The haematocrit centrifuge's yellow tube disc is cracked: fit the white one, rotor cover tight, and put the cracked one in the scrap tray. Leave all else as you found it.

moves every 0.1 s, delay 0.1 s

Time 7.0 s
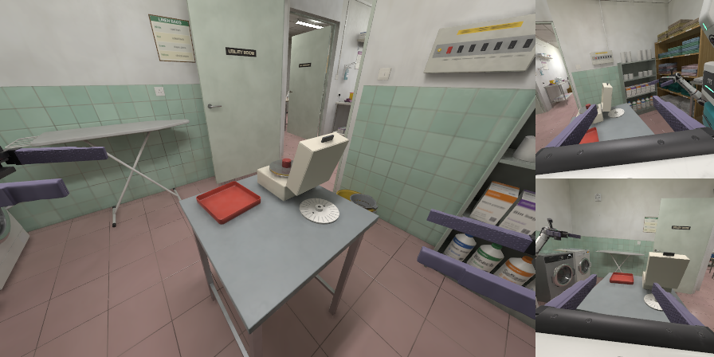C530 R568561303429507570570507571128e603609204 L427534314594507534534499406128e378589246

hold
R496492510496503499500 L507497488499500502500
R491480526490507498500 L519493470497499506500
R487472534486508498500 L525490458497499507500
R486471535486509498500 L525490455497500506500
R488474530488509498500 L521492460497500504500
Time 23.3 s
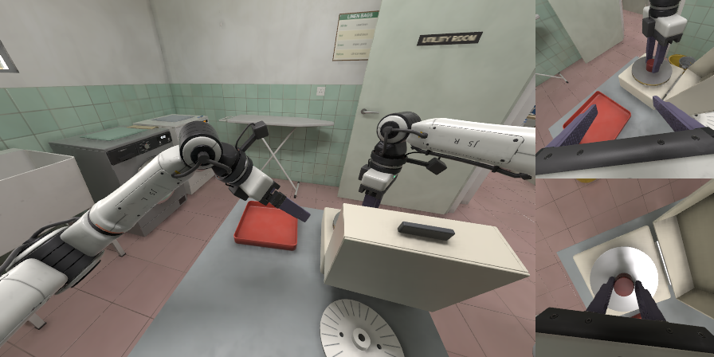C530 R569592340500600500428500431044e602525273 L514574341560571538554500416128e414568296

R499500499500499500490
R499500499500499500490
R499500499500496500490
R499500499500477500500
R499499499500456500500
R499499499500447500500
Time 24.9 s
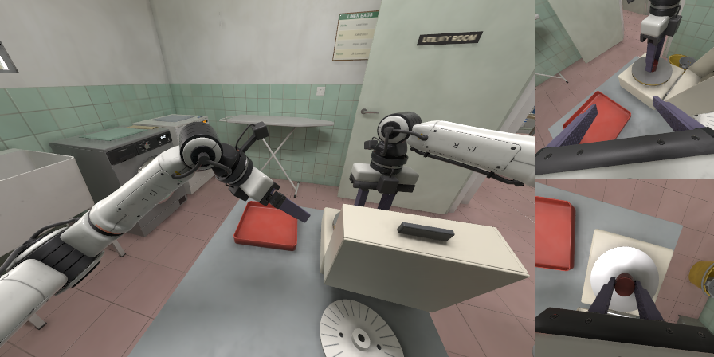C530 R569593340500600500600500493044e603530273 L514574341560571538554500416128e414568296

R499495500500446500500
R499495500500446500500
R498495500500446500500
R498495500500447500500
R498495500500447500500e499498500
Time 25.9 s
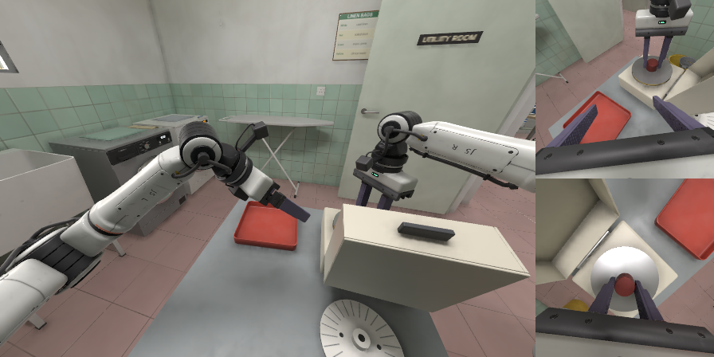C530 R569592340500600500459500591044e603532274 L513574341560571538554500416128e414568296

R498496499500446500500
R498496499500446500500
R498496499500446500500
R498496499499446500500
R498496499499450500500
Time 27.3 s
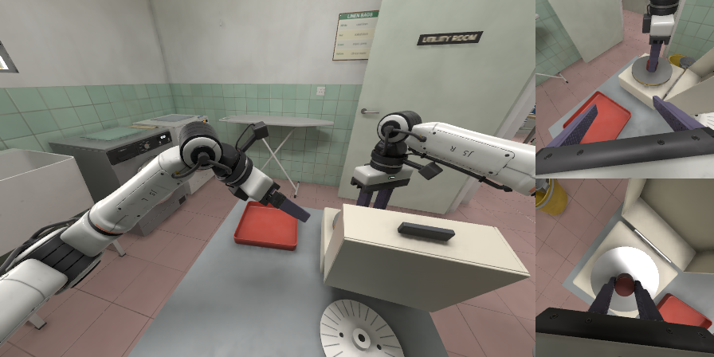C530 R569592340500600500404500473044e603535274 L514574341560571538554500416128e414568296

hold
hold
hold
R500501500500512500500
R500501500500534500500e500496499
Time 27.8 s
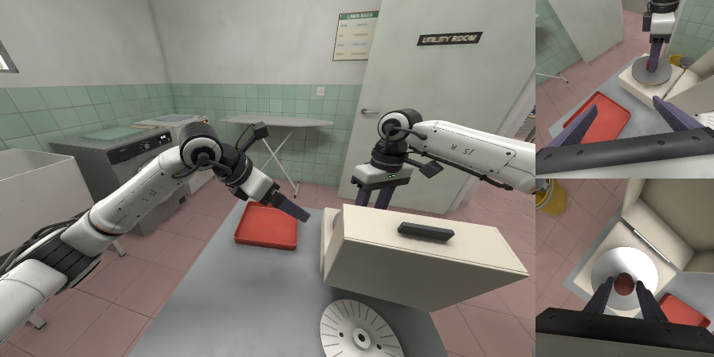C530 R569591340500600500403500476054e603534275 L514574341560571538554500416128e414568296

R500502500500549500500
R500501500500553500500
R500501499500553500500
R500501500500554500500
R500501500500554500500
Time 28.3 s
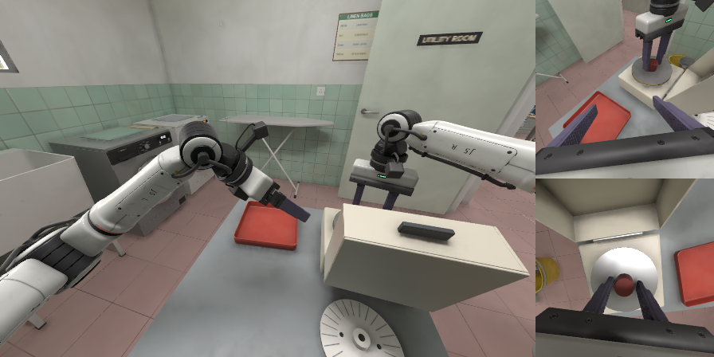C530 R568592340500600500422500563054e604533274 L514574341560571538554500416128e414568296

R500501500500554500500
R500501500500553500500
R500501500500553500500e500495499
R500500500500554500500
R500500500500554500500
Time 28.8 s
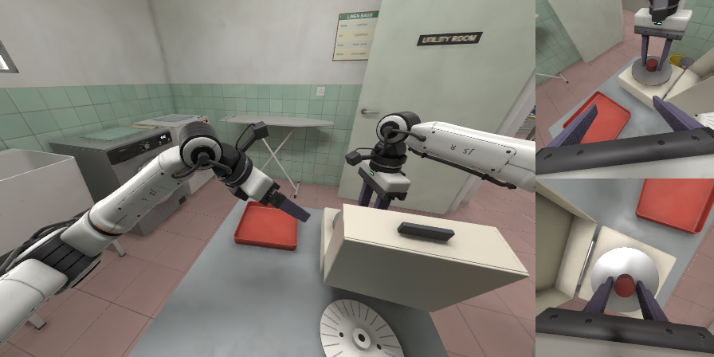C530 R569593340500600500513500599054e603533274 L514574341560571538554500416128e414568296

R500500500500553500500
R500500500501553500500
R500500500501554500500
R500500500500554500500
R500500500500554500500
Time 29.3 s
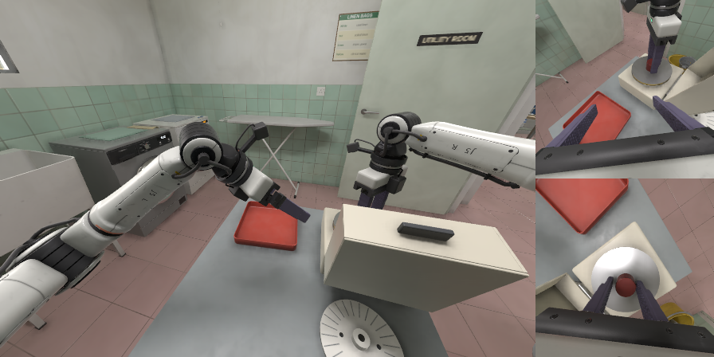C530 R568593340500600500592500540054e604531274 L514574341560571538554500416128e414568296

R500500500500553500500e499494499
R500500500500553500500
R500499500500554500500
R500500500500554500500
R500500500500553500500
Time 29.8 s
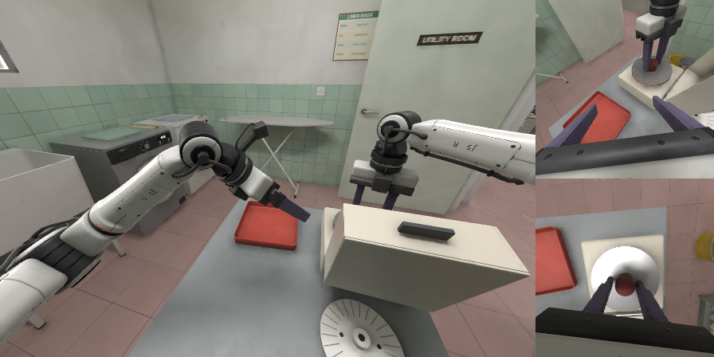C530 R568592340500600500582500442054e603529274 L514574341560571538554500416128e414568296

R500500500500541500500
R500500500500520500500
hold
hold
R500500500500499500460
R500500500500499500460
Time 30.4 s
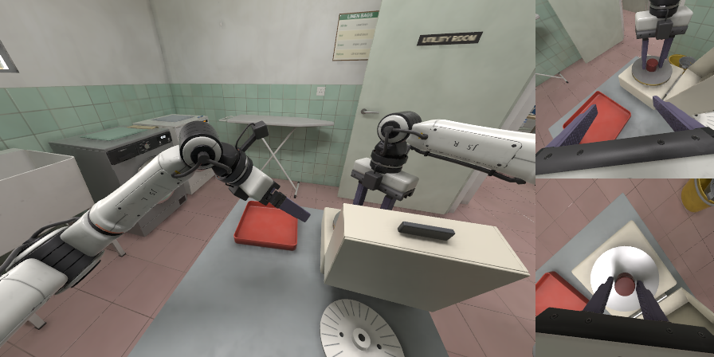C530 R568592340500600500546500411054e603528274 L514574341560571538554500416128e414568296

R500500500500500500460
R500500500500500500460
R500500500500500500490
R500500500500500500490
R500499500500488500490
R500499500500466500500
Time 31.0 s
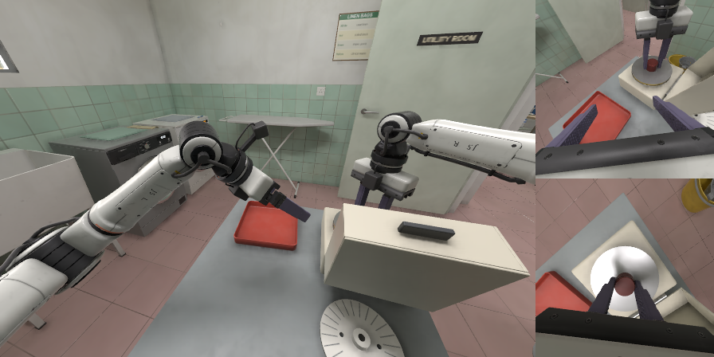C530 R568592340500600500546500411044e603528274 L514574341560571538554500416128e414568296

R500499500500450500500
R500498500500446500500
R500498501500446500500e499500501
R499497501500446500500
R499497501500446500500
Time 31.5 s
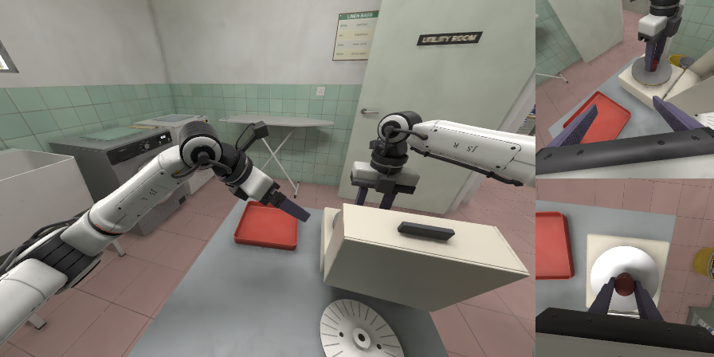C530 R569592340500600500597500478044e603530274 L514574341560571538554500416128e414568296

R499496501501446500500
R498496501501446500500
R498496500500446501500
R498495500500446501500
R498495500500446501500
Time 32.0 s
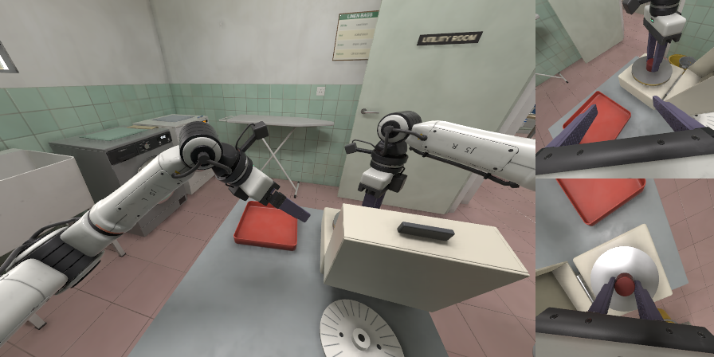C530 R569592340500600500569500572044e603532274 L514574341560571538554500416128e414568296

R498495500500446501500e499497500
R498496500500445501500
R498496499500445501500
R498496499500446500500
R498496499500446500500
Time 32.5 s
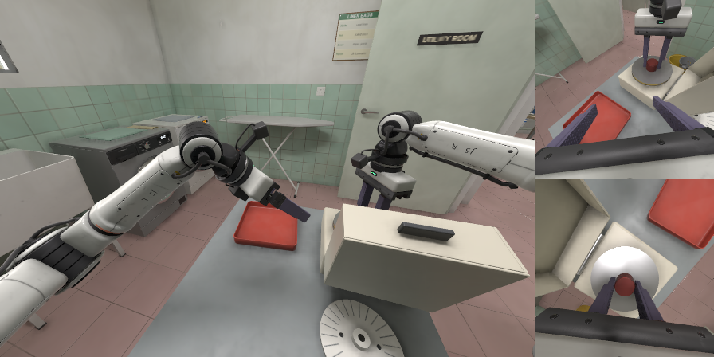C530 R569592340500600500472500596043e603532274 L514574341560571538554500416128e414568296

R498496499500446501500
R498496499500446501500
R498496499500446500500
R498496499500446500500
R498496499500446500500
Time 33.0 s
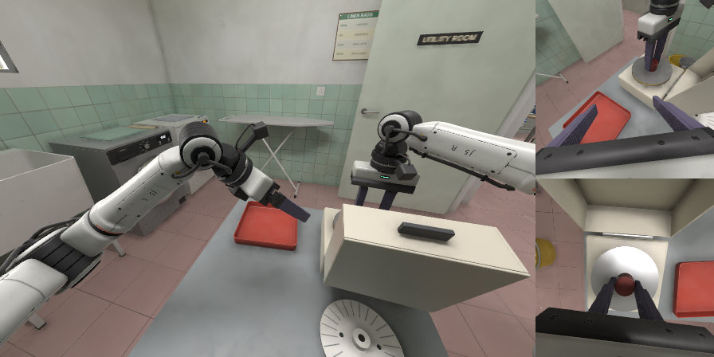C530 R569592340500600500403500525043e604534274 L513574341560571538554500416128e414568296

R499496499500458500500
R499496499500480500500
hold
hold
R499496499499500500510
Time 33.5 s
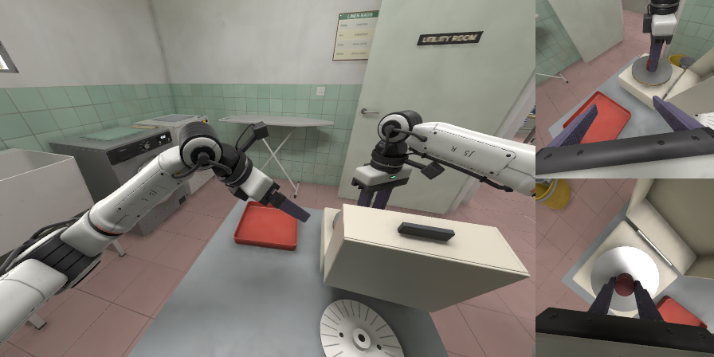C530 R569592340500600500406500467043e604535274 L513574341560571538554500416128e414568296

hold
R499496499500500500500
hold
hold
hold
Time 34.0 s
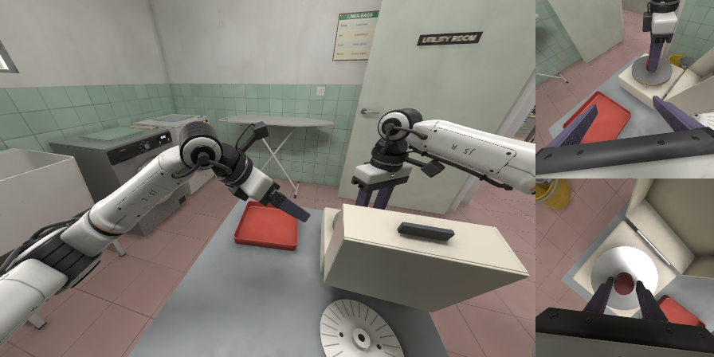C530 R568591341500600500406500467053e604535275 L514574341560571538554500416128e414568296

R500502499499504500500
R500501499500523500500e500497500
R500501500500544500500
R501501500500553500500
R500502500500554500500
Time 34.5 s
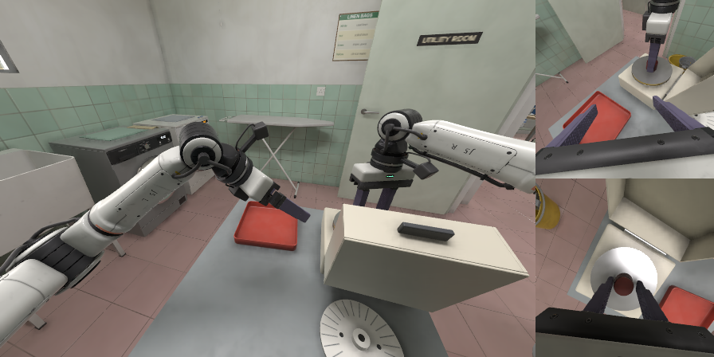C530 R568591340500600500400500501053e603534275 L514574341560571538554500416128e414568296

R500501500500554500500
R500501500500554500500
R500501500500554500500e500495499
R500501500500554500500
R500500500500555500500
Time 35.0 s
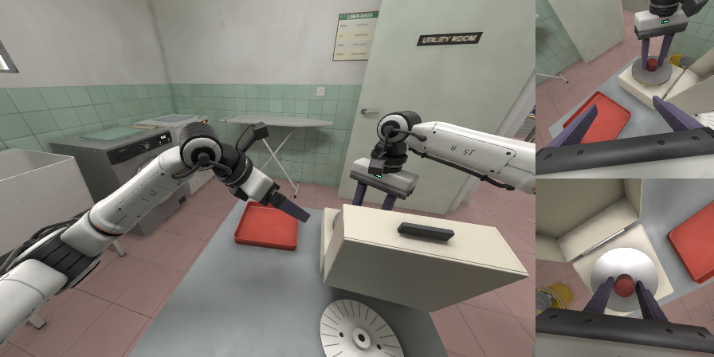C530 R568592340500600500450500586053e603533274 L514574341560571538554500416128e414568296

R500501500500555500500
R500501500500554500500
R500500500500554500500
R500499500500554500500
R500500500500554500500
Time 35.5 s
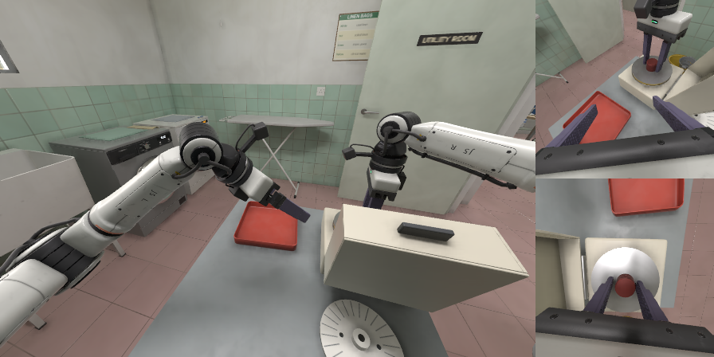C530 R569592340500600500549500587053e603532274 L514574341560571538554500416128e414568296

R500500500500554500500e500494498
R500500500500555500500
R500499500500555500500
R500500500500554500500
R500500500500554499500
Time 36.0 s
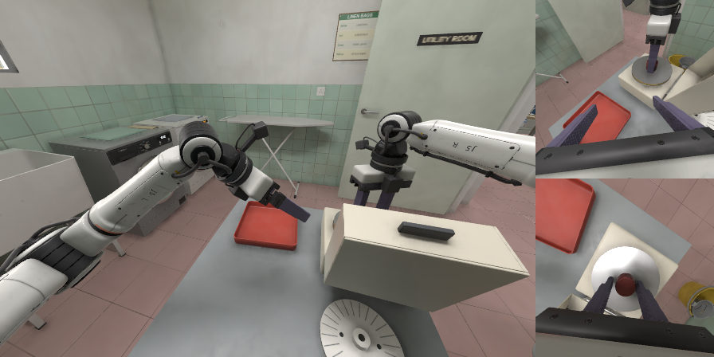C530 R568592340500600500600501502053e603530274 L514574341560571538554500416128e414568296

R500500500500554499500
R500500500500554500500
R500500500500551500500
R500500500500531500500
R500500500500510500500
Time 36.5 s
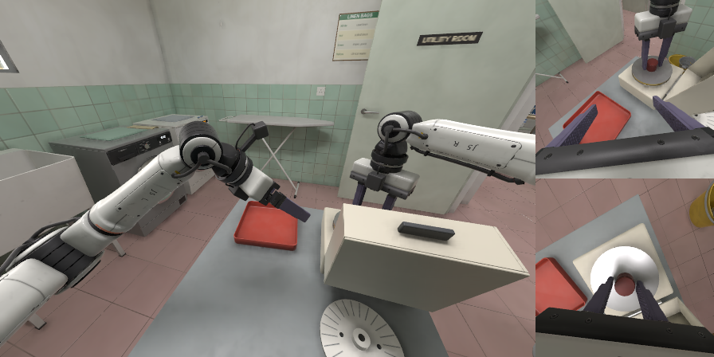C530 R569592340500600500554500416053e603529274 L514574341560571538554500416128e414568296

R500500500
R500500500500500500460
R500500500500500500460
R500500500500500500460
hold
R500500500500500500490
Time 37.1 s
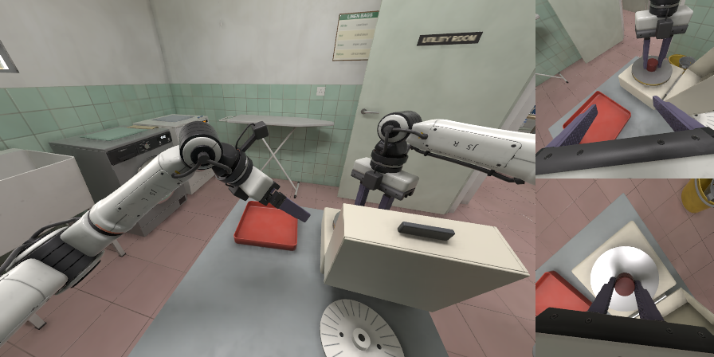C530 R569592340500600500546500411044e603529274 L514574341560571538554500416128e414568296

R500500500500500500490
R500500500500496500490
R500499500500477500500
R500499500500456500500
R500499500500448500500e500499500
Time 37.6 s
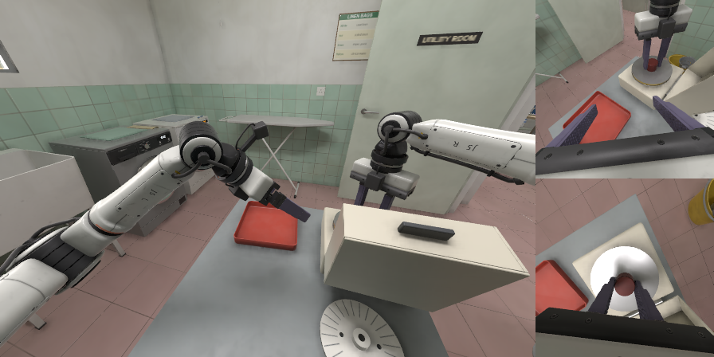C530 R569592340500600500567500425044e603529274 L514574341560571538554500416128e414568296

R500498500500447500500
R499498500500446500500
R499497501500445500500
R499497501500446500500
R499496501500446500500
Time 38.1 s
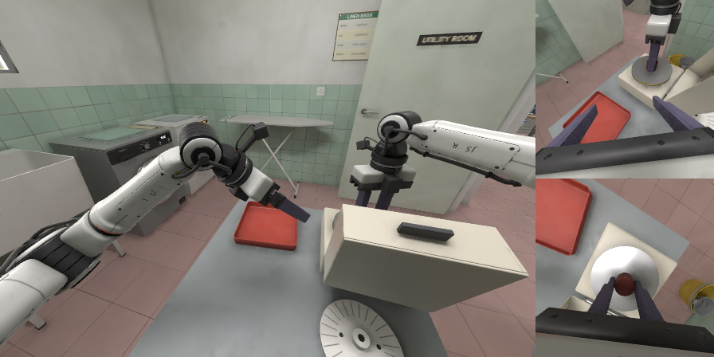C530 R569592340500600499598500519044e603530274 L514574341560571538554500416128e414568296

R498496501500446501500
R498496501500446501500
R498495500500446501500
R497495500500446501500
R497495500500446501500
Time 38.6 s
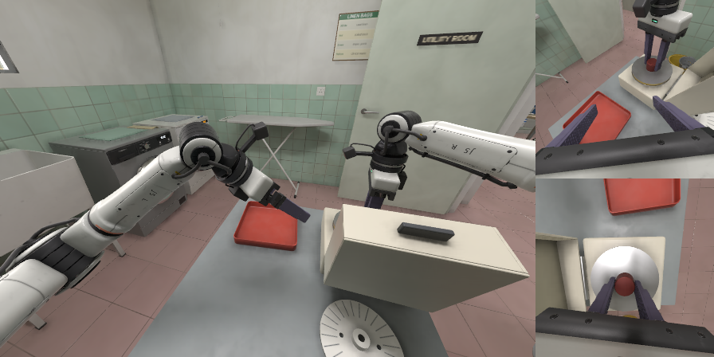C530 R569592340501600500534500594044e603532274 L513574341560571538554500416128e414568296

R497495500500445501500e499498500
R497495499500445501500e500496499
R497495499500446501500
R497495499500446501500
R497495499499446501500
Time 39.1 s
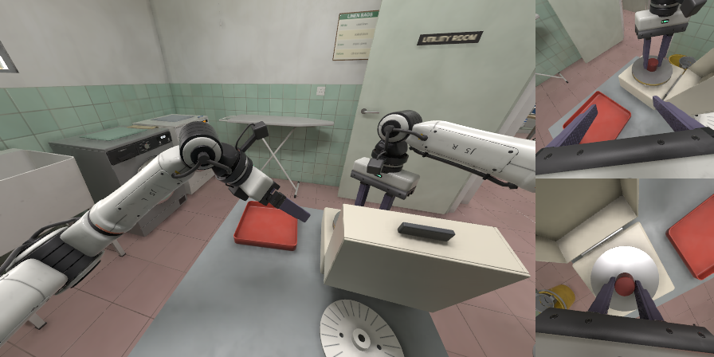C530 R569592340501600500436500577044e603533274 L513574341560571538554500416128e414568296

R497495498499446501500
R498495498500446500500
R498495498500445500500
R498496498500449500500
R499496498500469500500
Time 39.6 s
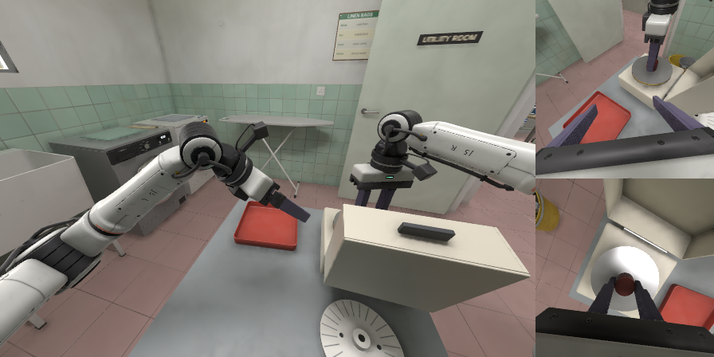C530 R569592340500600500401500484044e603534274 L514574341560571538554500416128e414568296

R499496498
R499496498499499500500
hold
hold
R499496498500500500510
hold
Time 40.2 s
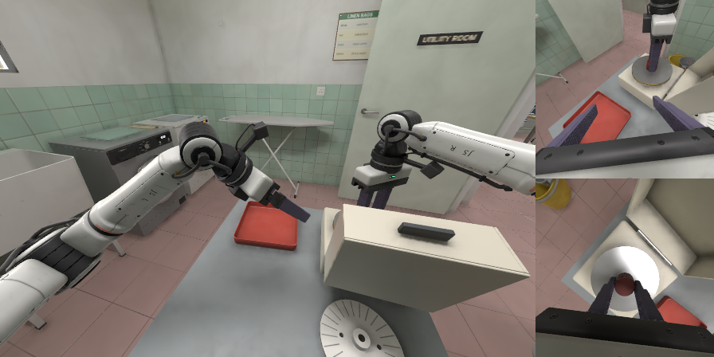C530 R569592340500600500406500467044e603535274 L514574341560571538554500416128e414568296

hold
hold
R500500500499504500500
R500501500499523500500
R500501500500544500500
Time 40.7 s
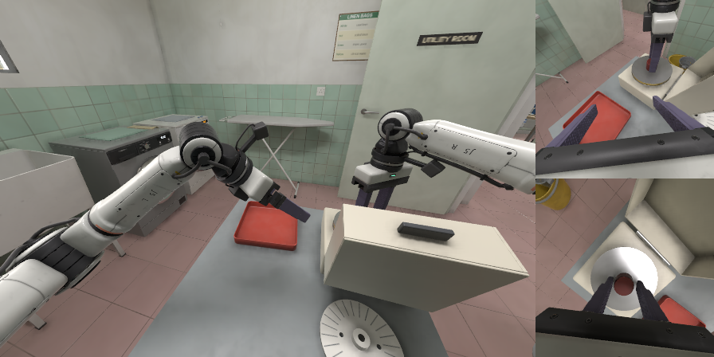C530 R568591340500600500405500469054e603534275 L514574341560571538554500416128e414568296

R500501500500553500500e501496498
R500501500500554500500
R500501500500555500500
R500501500500555500500
R501501500500554500500
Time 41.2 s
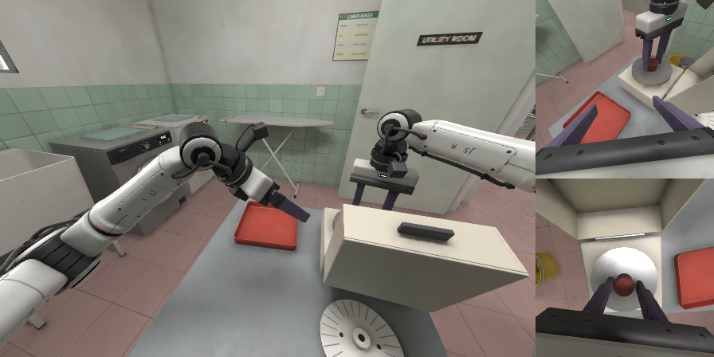C530 R568591340500600500426500567054e603533275 L514574341560571538554500416128e414568296

R500501500500554500500
R500501500500554500500
R500501500500554500500
R500500500500555500500e500495499
R500500500500555500500
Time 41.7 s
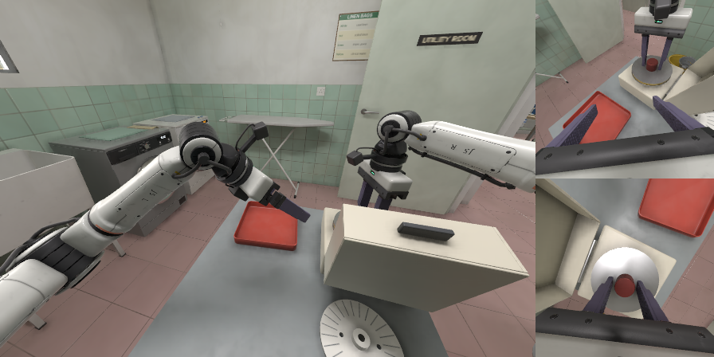C530 R569592340500600500509500600054e603533275 L514574341560571538554500416128e414568296

R500500500500554500500
R500500500500554500500
R500499500500555500500
R500500500500554500500
R500500500500554499500
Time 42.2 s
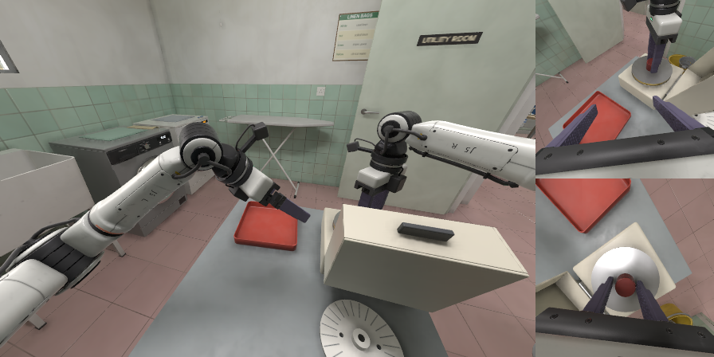C530 R568592340500600500591501542054e603531274 L514574341560571538554500416128e414568296

R500500500500555499500e499494499
R500500500500554500500
R500500500500554500500
R500500500500555500500
R499500500500551500500
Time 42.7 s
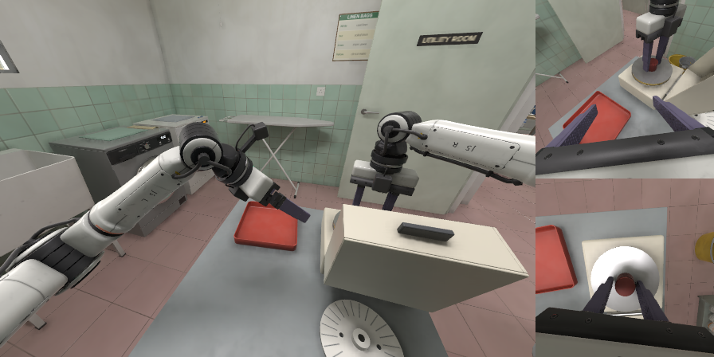C530 R569592340500600500582500443054e603530274 L514574341560571538554500416128e414568296

R500500500500531500500
R500500500500510500500
hold
R500500500500500500460
R500500500500500500460
R500500500500500500460
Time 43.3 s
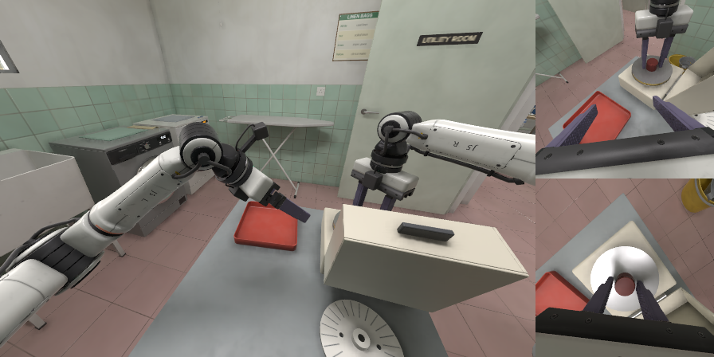C530 R568592340500600500546500411054e603529274 L514574341560571538554500416128e414568296

hold
R500500500500500500460
R500500500500500500490
R500500500500496500490
R500499500500477500490
